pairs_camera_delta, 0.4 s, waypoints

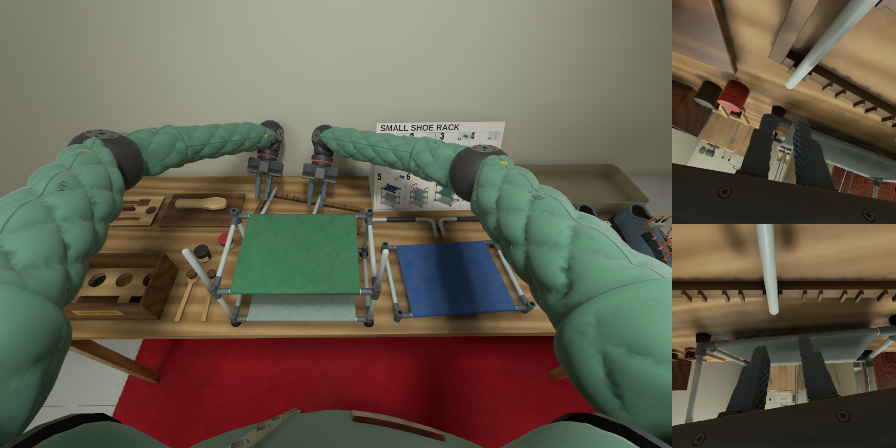R -68 -69 944, -16 98 10, 98 15 8, 28. L -250 -94 968, -16 98 7, 98 15 11, 19. Base. Head 0 50. Camera 1559, 0 -63 -78

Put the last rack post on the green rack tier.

R: position x=-10 y=+7 z=+34 rotation rx=-1.3 ry=+12.8 rz=+1.4 | L: position x=+3 y=+0 z=+35 rotation rx=+0.4 ry=+14.5 rz=+1.4 | base forward=+0 left=+0 turn_left=+0.0 | head pan=-0.1 tilt=+0.0
